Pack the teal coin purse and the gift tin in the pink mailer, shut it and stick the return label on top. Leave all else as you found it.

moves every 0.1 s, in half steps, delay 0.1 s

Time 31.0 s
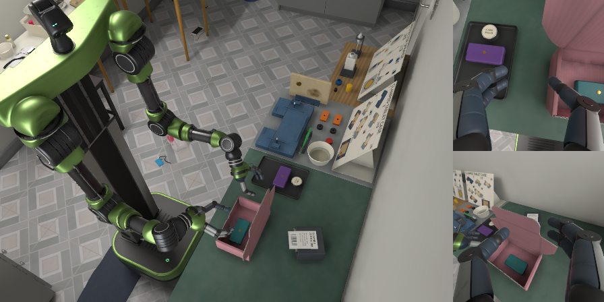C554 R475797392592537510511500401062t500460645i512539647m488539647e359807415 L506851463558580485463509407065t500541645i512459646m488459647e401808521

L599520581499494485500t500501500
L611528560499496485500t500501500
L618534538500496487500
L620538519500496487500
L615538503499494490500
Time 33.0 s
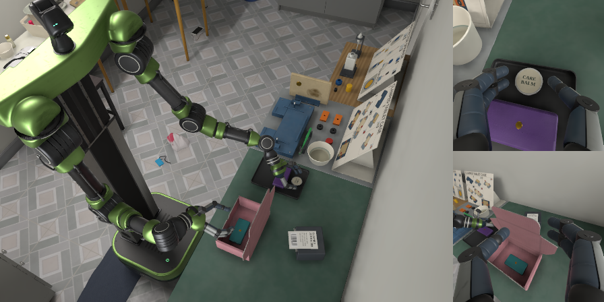C554 R476797392592537510511500401062t500460645i512539647m488539647e359807415 L551872475570570487470513405064t500541646i512460646m488460647e439797515

hold
hold
L498498501t500496500i500504500m500504500
Lt500492500i500507500m500507500
Lt500496500i500503500m500503500
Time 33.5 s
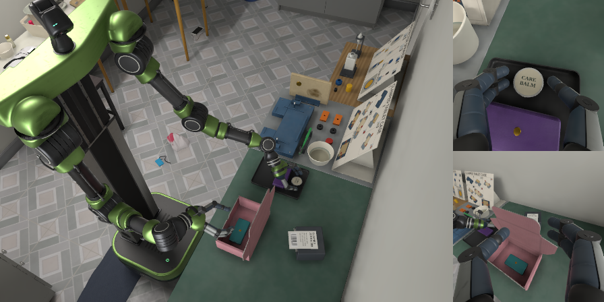C554 R475797392592537510511500401062t500460645i512539647m488539647e359807415 L552873475570570487470513405058t500538646i512463647m488463647e440796514

Lt500498500i500502500m500503500
Lt500495500i500505500m500505500
hold
Lt500495500i500505500m500505500
Lt500496499
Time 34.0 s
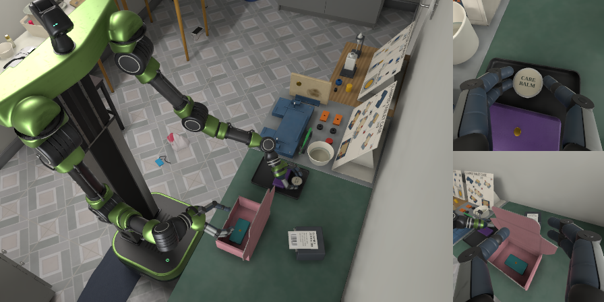C554 R476797392592537510511500401062t500460645i512539647m488539647e359807415 L552873475570570487470513405046t500532646i512469647m488468647e440796514

Lt500492498i500505499m500506499
Lt500488497i500508498m500510498
Lt500491498i500506499m500509498
Lm500510498
Lt500495499i500500501m500509498
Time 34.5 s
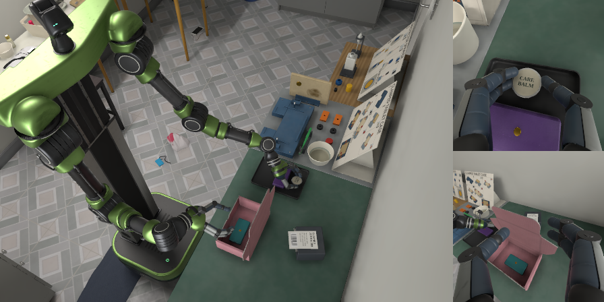C554 R476797392592537510511500401062t500460645i512539647m488539647e359807415 L552873475570570487470513405039t500528645i512476645m488468647e440796514

Lt500497500i500498501m500507499
Lt500498500i500497500m500506499
Lt500499500i500497500m500505499
Li500497500
Lt500499500
Lt500498500
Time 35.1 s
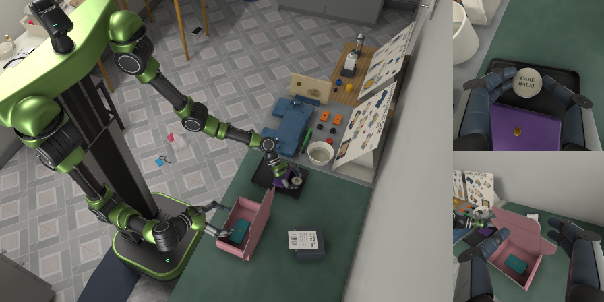C554 R476797392592537510511500401062t500460645i512539647m488539647e359807415 L552873475570570487470513405043t500530645i512472646m488468647e440796514

L497498499t500496499i500501500m500506499
Lt500495499m500507499
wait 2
R501502502492498501500 L494480502t500496499m500506499
R504504505484494501500 L492462503t500497499m500505499
R508508506472492503500 L482440508i500499500
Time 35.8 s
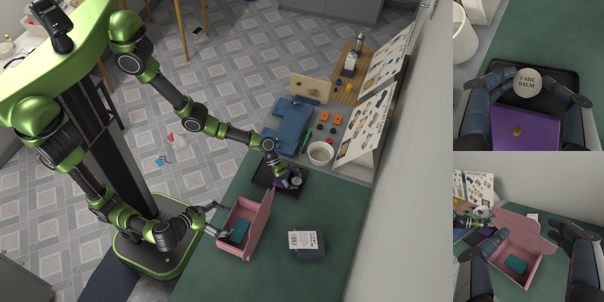C554 R476798392592538510512497401062t500460645i512539647m488539647e360807415 L551872475570570487470513405042t500530645i512473646m488468647e438797515

R513510506463490504500 L467424513t500497500
R513512506460488505500 L436420517t500496500i500500501m500506499
R515512508458486506500 L408424516t500495499i500501500m500507499
R513512508456486506500 L384440512
R515512508456488506500 L371454505t500497499m500506499
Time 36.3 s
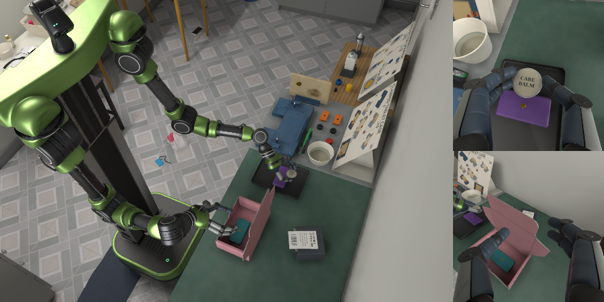C554 R479801394590542507520472406062t500460645i512539647m488539647e364806414 L540857478570570487470513405042t500529645i512473646m488468647e419805518

R515512508455488505500 L367468486t500498500i500499500m500505500
R515514508455488505500 L370476464
R515514508456488506500 L384484431
R515514508458488506500 L402492409
R515514508458488506500 L421496390500502500500i500499500m500504499
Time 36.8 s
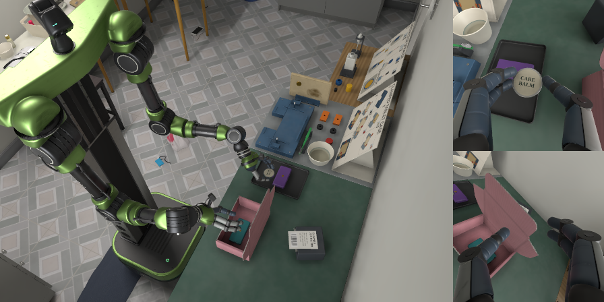C554 R482804395588547500529444422062t500460645i512539647m488539647e368805414 L514851471570570488471513405043t500530646i512473646m488468647e397808522

R515514508457486504500 L432500379t500498500
R515514508455486505500 L440500372i500499500
R514514510455488505500 L444502371
R514512510456488506500 L446502372
R514512510456488506500 L447502381t500497499
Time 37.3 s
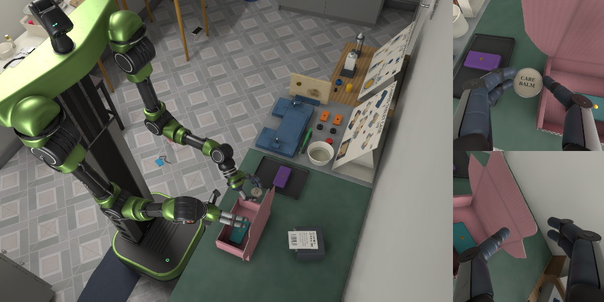C554 R486807396587548493538424447062t500460645i512539647m488539647e371805416 L501851445570570488470513405043t500531646i512472646m488469647e399808520

R516512509455488505500 L456500401m500504499
R516514509455488505500 L466500425
R513514508457488504500 L479498456t500497499i500501500m500505499
R511512509460488505500 L489500480t500496499m500506499
R509510508468490505500 Lt500495499i500502500
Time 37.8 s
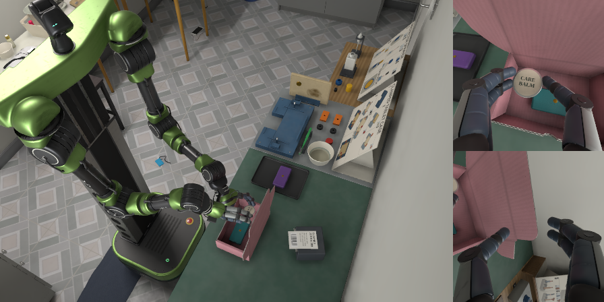C554 R489810398587548486544413477062t500460645i512539647m488539647e372804419 L494852427570570487470513405043t500530645i512472646m488469647e402807515

R506506506478494503500 Lm500507499
R503504503487498500500 L498498501
R501500502494498500500 Lm500506499
Lt500497500i500499500m500505499
R498498501
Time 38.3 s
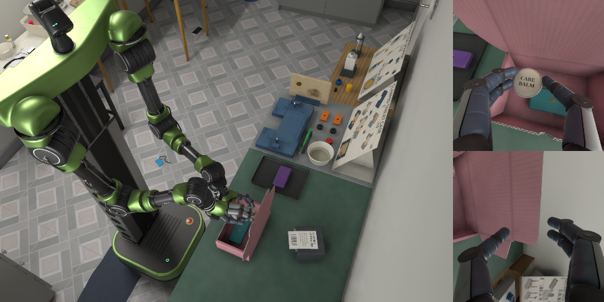C554 R491812399587547483546412491062t500460645i512539647m488539647e373804419 L494852427570570487470513406042t500530645i512474646m488469647e402807515

hold
Li500499500m500504499
Lt500498499
Li500499500
hold
L499500503t500496499i500501500m500506499
Lt500493499i500503500m500507499
Lt500492499m500508499
